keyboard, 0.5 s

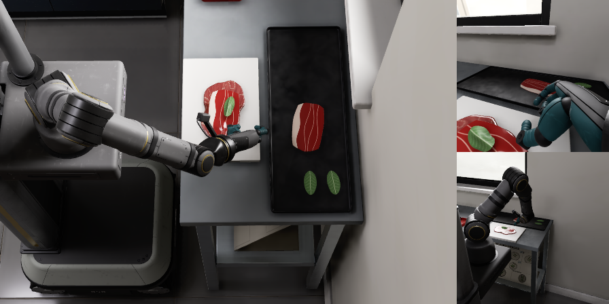R 17 1653 735, 3 72 69, 100 0 -5, 19, tips 14 17 91, 14 62 91, 5 37 62. Base. Camera 1707, -2 93 38, 100 2 0

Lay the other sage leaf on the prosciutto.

> d69 f7 s85 x1
